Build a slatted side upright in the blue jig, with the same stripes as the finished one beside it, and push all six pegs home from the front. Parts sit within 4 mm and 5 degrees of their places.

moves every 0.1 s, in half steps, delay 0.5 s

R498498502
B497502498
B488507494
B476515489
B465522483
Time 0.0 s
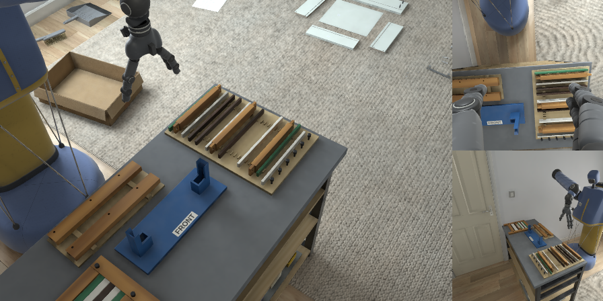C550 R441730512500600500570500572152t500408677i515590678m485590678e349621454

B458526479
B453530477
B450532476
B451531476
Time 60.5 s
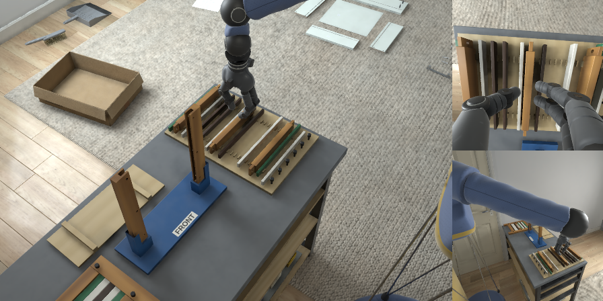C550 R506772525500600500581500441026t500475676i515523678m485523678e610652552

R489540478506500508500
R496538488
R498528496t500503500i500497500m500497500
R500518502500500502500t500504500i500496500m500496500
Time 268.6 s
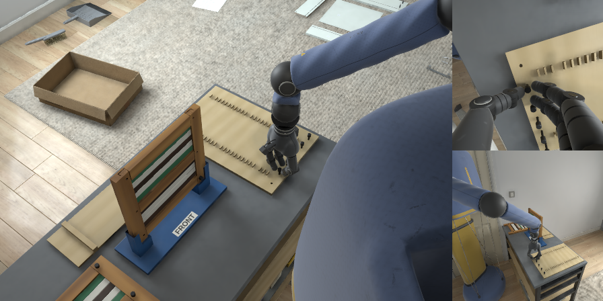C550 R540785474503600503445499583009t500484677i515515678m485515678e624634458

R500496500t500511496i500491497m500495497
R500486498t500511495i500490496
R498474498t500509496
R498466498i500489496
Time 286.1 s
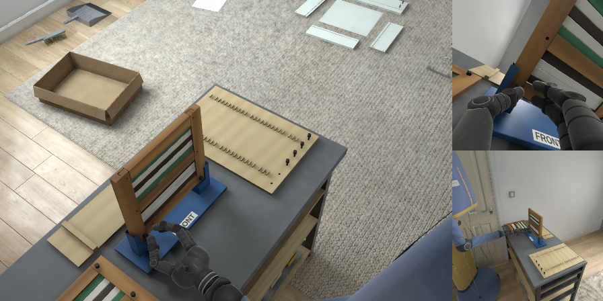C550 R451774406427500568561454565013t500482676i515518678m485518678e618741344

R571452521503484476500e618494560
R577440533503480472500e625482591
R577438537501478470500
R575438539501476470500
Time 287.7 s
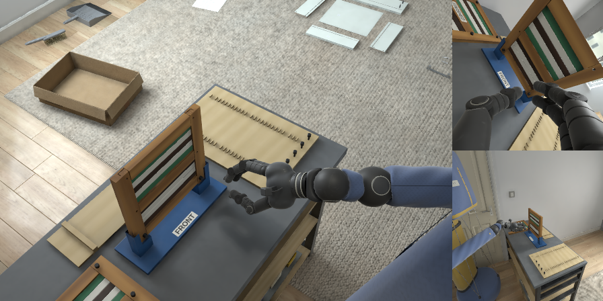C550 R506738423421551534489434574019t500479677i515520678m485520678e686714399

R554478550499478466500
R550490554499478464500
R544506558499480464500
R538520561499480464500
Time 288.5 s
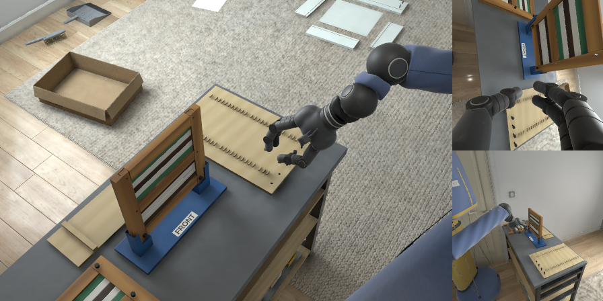C550 R533725441444581515441448562019t500479677i515520678m485520678e689674438

R509576570501482470500e426430549
R509574568503482472500e420446539
R510576566503482472500e413474527
R508574562503484474500e407476523
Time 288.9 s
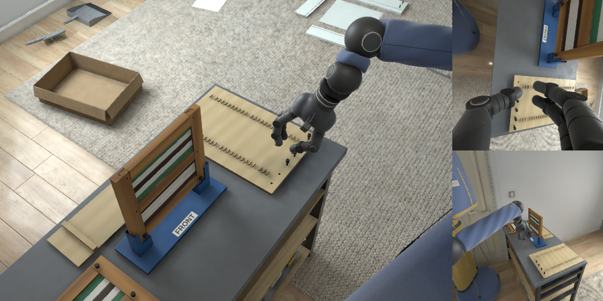C550 R541736456463593507421465550019t500479677i515520678m485520678e680664447

R506574552503486478500e415482517
R505564540503490482500e432502505
R503552520e454516498
R500534504502498496500
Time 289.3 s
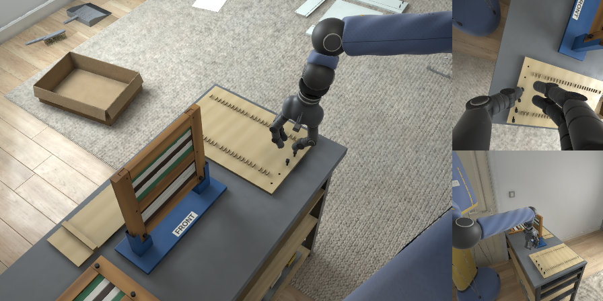C550 R544754472484599504409484537019t500479677i515520678m485520678e665649458

R500516498
hold
hold
hold
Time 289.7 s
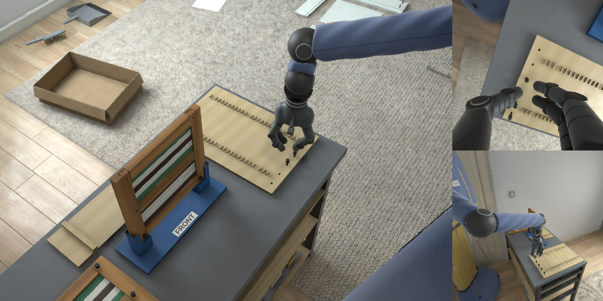C550 R546770483499600503404498529019t500479677i515520678m485520678e647646461

hold
hold
R498496496
hold
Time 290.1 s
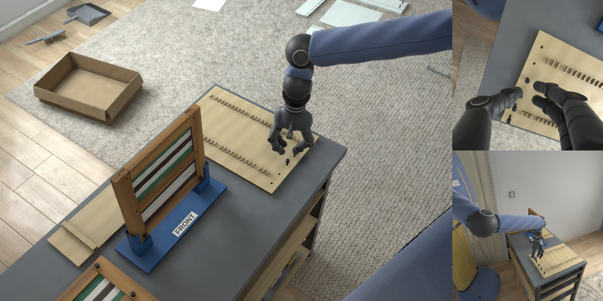C550 R546773483500600504404499528019t500479677i515520678m485520678e644648461

R498496498
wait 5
R500516496
R500534496
R500540496
R500538496
R500530496
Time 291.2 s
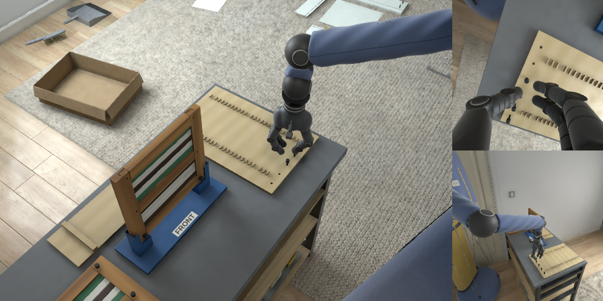C550 R546773483500600504404499528019t500479677i515520678m485520678e644648461

R498518498t500505500i500496500m500496500
R500508498i500495500m500495500
R500502498t500505500m500495500
R500500498t500505500i500495500m500495500
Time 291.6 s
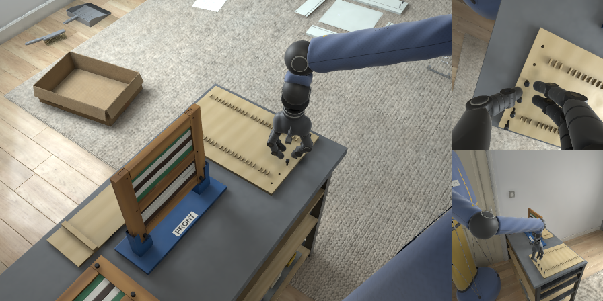C550 R546780483500600504404499528019t500479677i515520678m485520678e643652459

Rt500505500i500495500m500495500
Rt500505500i500495500m500495500
R498498498t500500499i500500499m500495500
Rt500502499i500498499m500499500
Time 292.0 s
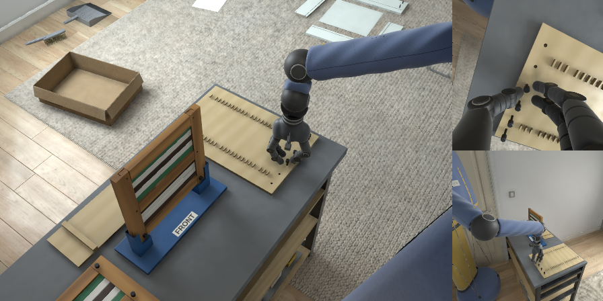C550 R546785483500600504404499528013t500482677i515517678m485517678e642655458

Rt500505498i500495498m500498499
R500496496t500509497i500492498m500496498
R500486496t500511496i500490497m500494497
R500474498t500509496i500490496
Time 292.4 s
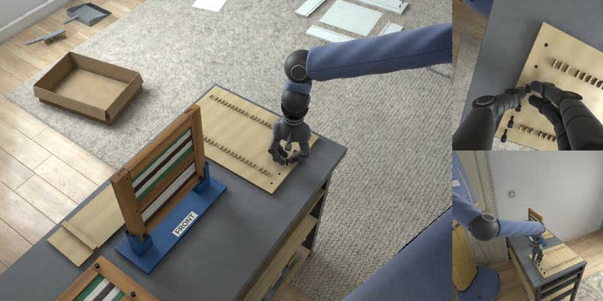C550 R546786483500600504404499528004t500486677i515514679m485512678e642655458

R500464500i500488496
R498460496500502502500t500507497i500488495
R490454492500506508500e524484505
R483454485499510516500i500487495e540490501
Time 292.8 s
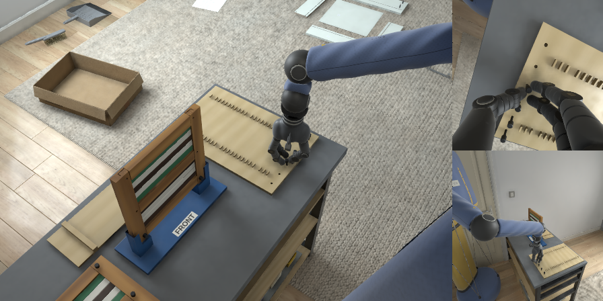C550 R546786483500600504404499528001t500488676i515514679m485509678e642655458

R477464479499516524500e556504494
R475478473497520528500
R473480475497522532500
R471482473497522532500
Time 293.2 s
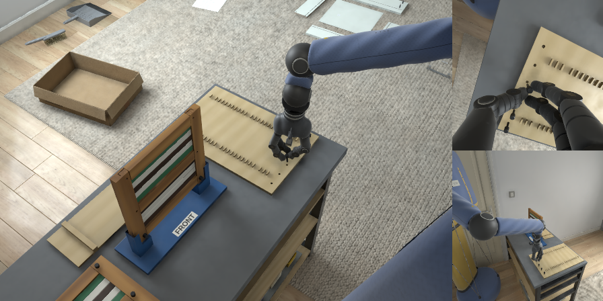C550 R546779483499600504404498529000t500490676i515515679m485505676e645652459

R469484473497522532500
R469484471497520532500
R471484471499520534500
R469484471499522534500e563536464
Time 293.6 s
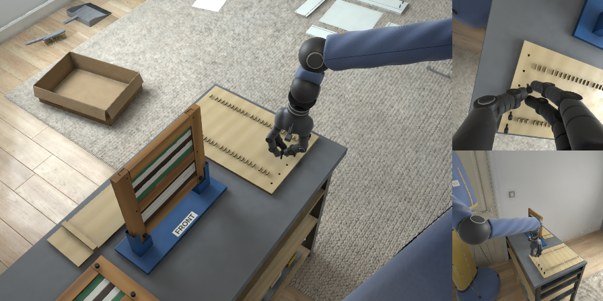C550 R541771479484599504410483539000t500490676i515515679m485505676e656652458

R471484473497522534500
R471484473497522534500
R469484471499522534500
R469484471499522534500
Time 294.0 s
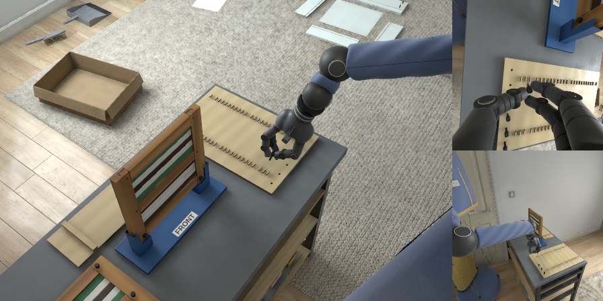C550 R533767473460591507426463555000t500490676i515515679m485505676e673661451

R469486471499520534500
R469486471499520532500e530548455
R469486471499522532500e522552455
R469484471499522534500e516558449
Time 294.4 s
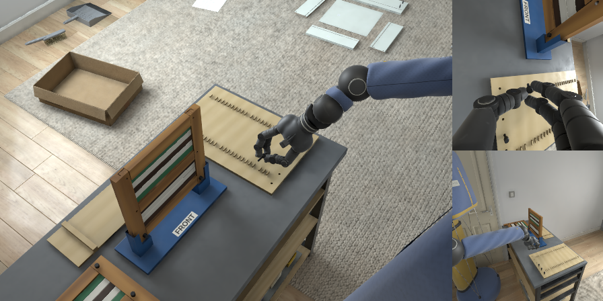C550 R527764468443581513444450566000t500490676i515515679m485505676e681667445

R469486471501522534500e510562446
R469486471501524534500e500564444
R467486469499524534500t500506498i500486494
R467486471499522532500
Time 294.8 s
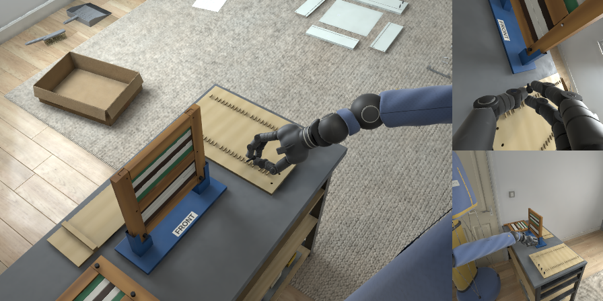C550 R520761463428566522468441574000t500490676i515515679m485505676e688677436

R467488471499522532500
R465486471501524534500
R467486469501524532500
R467488469499522532500e452570434
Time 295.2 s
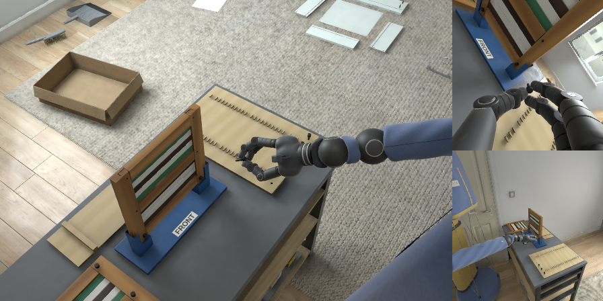C550 R512757457419548534496437578000t500490676i515515679m485505676e690690425

R465486471499522532500e444568432
R465488473499524532500e437568428
R461488479499522530500
R456490486501518524500
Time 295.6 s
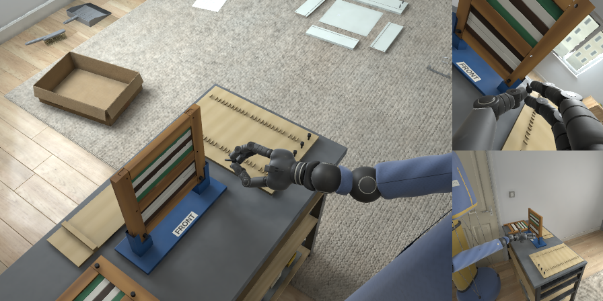C550 R505753452417529547524441577000t500489676i515514679m485505676e685705412

R458494500501512514500
R468498513
R480498509
hold
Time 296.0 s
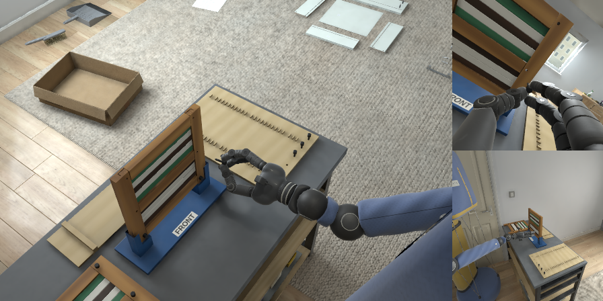C550 R498750447421510560549451573000t500489676i515514679m485504676e673719398

hold
hold
hold
hold
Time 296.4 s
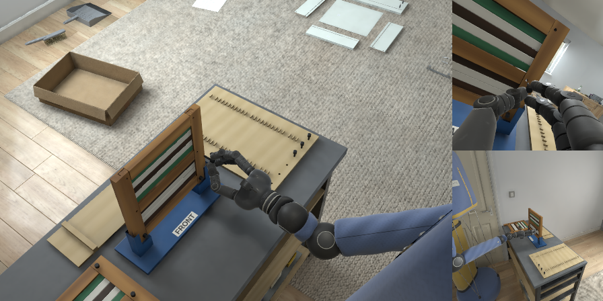C550 R490748447425501567560458568000t500489676i515514679m485504676e661726390

hold
R488498506
R477500513498500500500e479496513
R477500513
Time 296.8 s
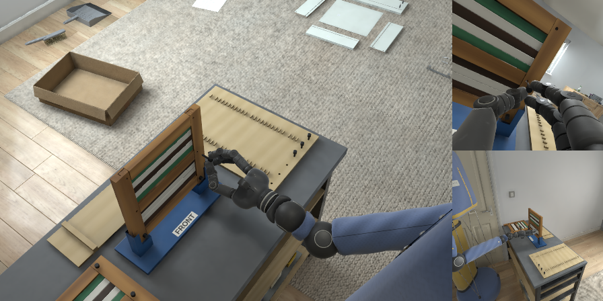C550 R489748448426501567560457568000t500489676i515514679m485504676e660727390

R484498509500500498500
R488498506
R488496506
R488498506
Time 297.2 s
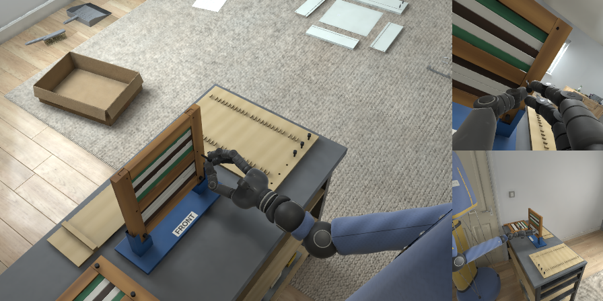C550 R488749448426501567560457568000t500489676i515514679m485504676e659727390

R488498506
R492498504
hold
hold
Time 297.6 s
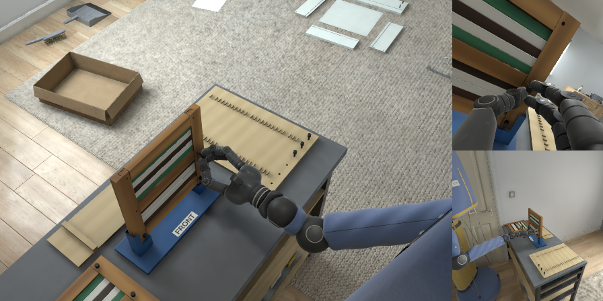C550 R484749451426502567560458568000t500489676i515514679m485504676e655726392

hold
hold
hold
Rt500503499i500493497
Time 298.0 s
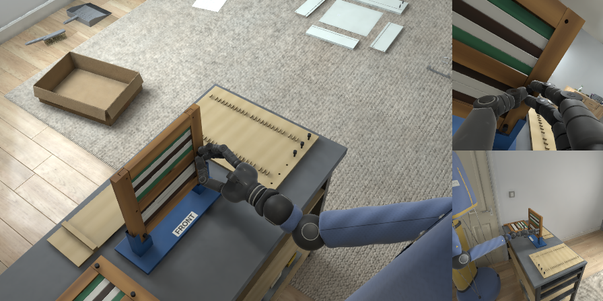C550 R482749453426502567560458568000t500489676i515514679m485504676e653726393

R500498498t500499500i500499500m500500501
Rt500498500i500501500m500502500
Rt500497500i500503500m500503500
Rt500496500i500504500m500505500
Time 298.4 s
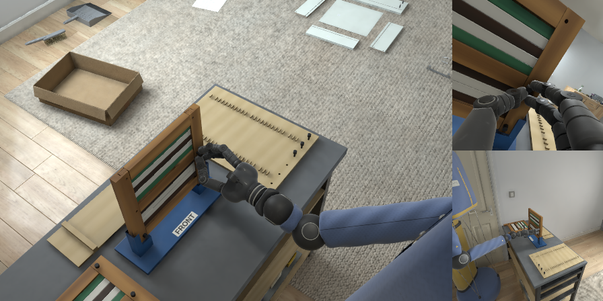C550 R482749453426502567560458568000t500489676i515514679m485504676e653726393

Rt500494500i500505499m500508501
Rt500493500i500503499m500509501
Rt500494500i500499499m500507501
Rt500495501m500505502
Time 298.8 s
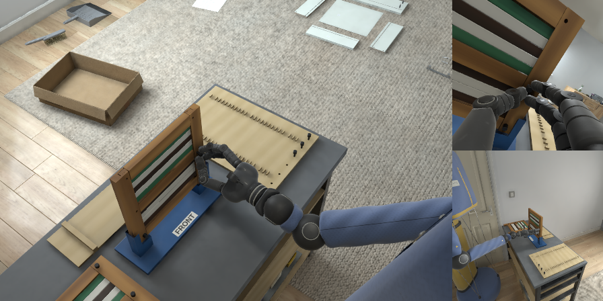C550 R482749453426502567560458568000t500488677i515515679m485505676e653726393

hold
Rm500502501
R500498496
R504498492t500499501
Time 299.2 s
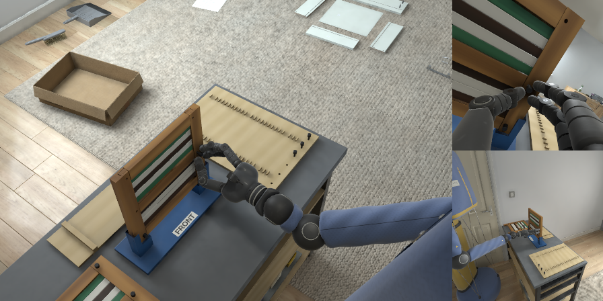C550 R482749453426502567560458568011t500483676i515520678m485512676e653726393

R513498486
R517498485t500502500
R519498485e516498501
R515498487t500502499
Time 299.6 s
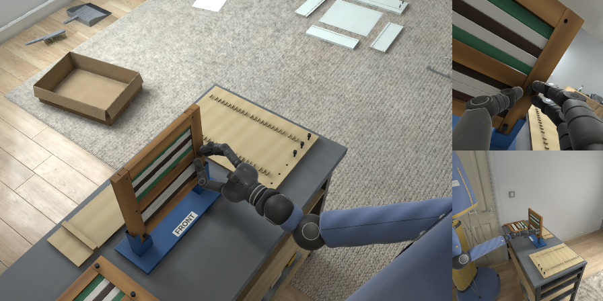C550 R483749453426502567560458568016t500479676i515518678m485517678e653726393

hold
hold
hold
hold
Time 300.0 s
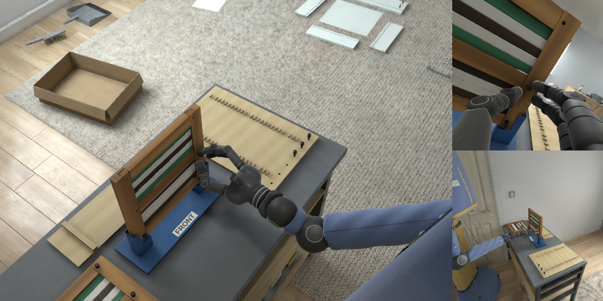C550 R485749451426502567560458568017t500479677i515518678m485517678e656727392

hold
hold
hold
hold
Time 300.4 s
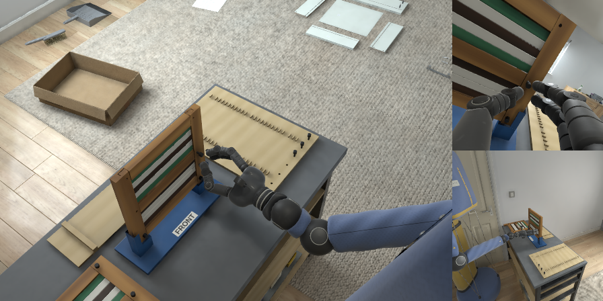C550 R487749449426502567560458568014t500481676i515518678m485517678e658726392

hold
R500498498
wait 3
R512488502
R526480507
R522480509
R510486508
R498490506
R492496504
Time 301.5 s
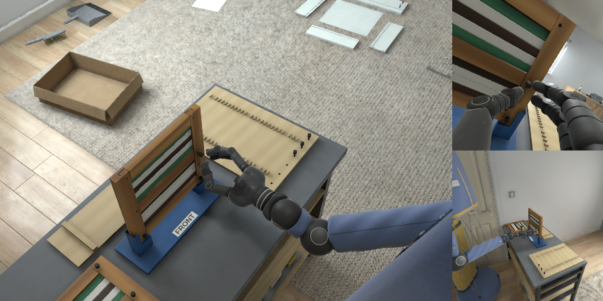C550 R487749449426502567560458568015t500481676i515518678m485517678e658726392

R490496504
R492496502
R492496502
R492496502
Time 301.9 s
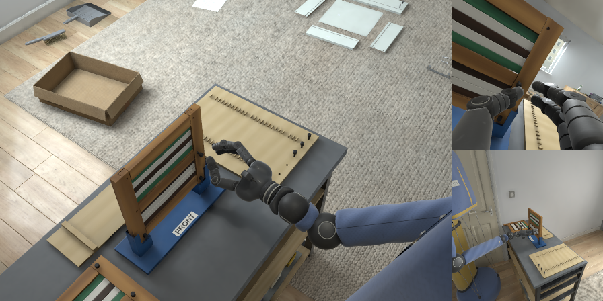C550 R491745452426502567560458568015t500481676i515518678m485517678e662725393

R490498504e492496510
R490498504e490496510
R490498506e492498506
R492498504e494498504
